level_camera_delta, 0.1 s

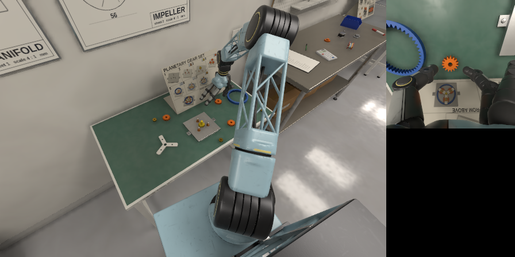R 177 804 891, 0 100 -1, -86 0 -51, 58, tips 0 -41 176, 30 125 157, 0 40 178, -30 125 157. Camera 867, 0 79 61, 100 0 0

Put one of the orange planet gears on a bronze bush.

R500504500500500500501t500500500i500500500m500500500r500500500
